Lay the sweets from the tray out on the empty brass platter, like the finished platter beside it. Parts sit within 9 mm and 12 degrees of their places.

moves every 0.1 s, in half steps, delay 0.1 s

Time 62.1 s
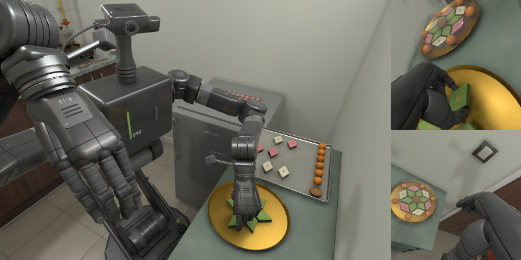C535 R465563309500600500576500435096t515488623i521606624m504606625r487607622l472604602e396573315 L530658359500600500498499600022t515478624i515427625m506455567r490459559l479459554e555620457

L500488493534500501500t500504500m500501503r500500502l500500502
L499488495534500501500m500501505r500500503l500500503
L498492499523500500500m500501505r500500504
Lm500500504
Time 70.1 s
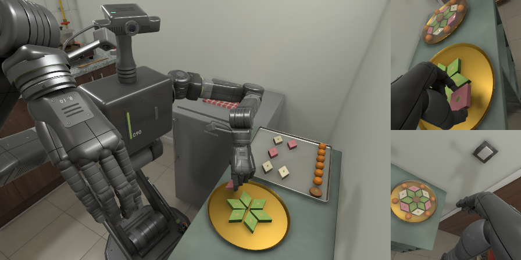C535 R465563309500600500576500435096t515488623i521606624m504606625r487607622l472604602e396573315 L531650389500600501500499600020t515477624i515430625m506456566r490459559l479459553e558614485

L506536506497500501500
L506538506
L502528504t501496499i501504499
L499516502t500499500i500501500
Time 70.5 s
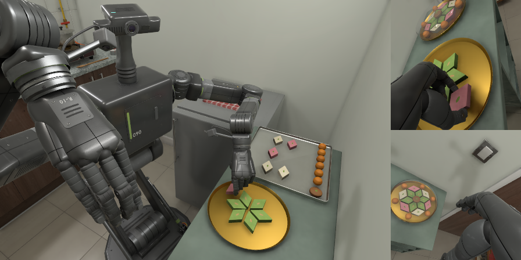C535 R465563309500600500576500435096t515488623i521606624m504606625r487607622l472604602e396574315 L532656389500600500500500600020t514477624i515430625m506456566r490458559l479459553e558617488

L497508501t500501500i500499500
Lt500501500i500499500
L499498502498500499500t500502500i500498500
L500496504487500499500t500502500i500497500
L500492507472500500500t500504500i500496500
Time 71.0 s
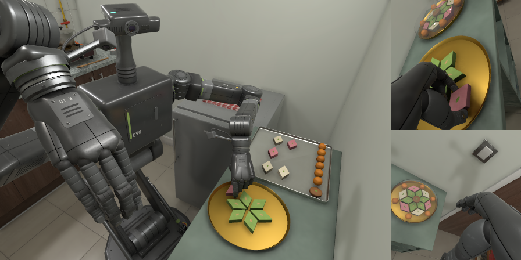C535 R465563309500600500576500435096t515488623i521606624m504606625r487607622l472604602e396574315 L532658389500600499500501600022t514479624i515428625m506456566r490458559l479459553e557618488

L502490513463500500500m500501503r500500502l500500502
L503488511463500500500m500501505r500501505l500502503
L499492497477500500500m500500506
L498496480t501500500m500500505r500501504l500501504
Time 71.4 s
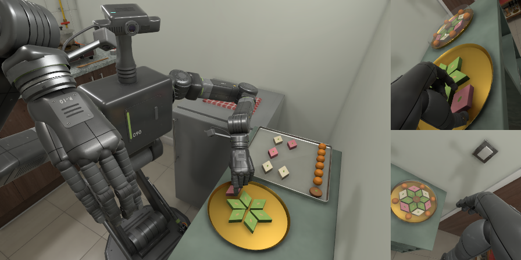C535 R465563309500600500576500435096t515488623i521606624m504606625r487607622l472604602e396574315 L532656390500597478500522597027t514482624i515424625m506456569r490459561l478460555e554620499

L497498473l501501502
L497500477r500500502l501500502
L498500487
L499498497l500500501
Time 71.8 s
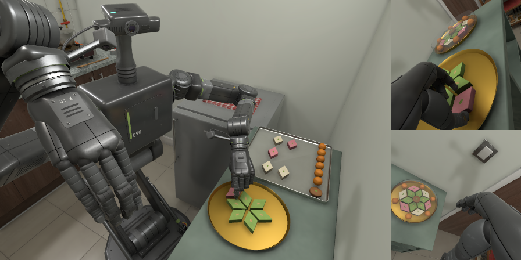C535 R465563309500600500576500435096t515488623i521606624m504606625r487607622l472604602e396574315 L532656385500597474500526597027t515483624i515424625m506456574r490460565l479461558e555622497

Ll500500501
hold
hold
L500482504
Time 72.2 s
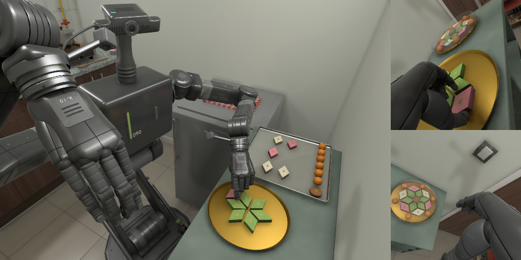C535 R465563309500600500576500435096t515488623i521606624m504606625r487607622l472604602e396574315 L532656385500597474500526597027t515483624i515424625m506457574r490460566l479461559e555622496

L500464507500498500500
L503456511500492500500e505474503
L509462517502484501500
L521476531504474500500
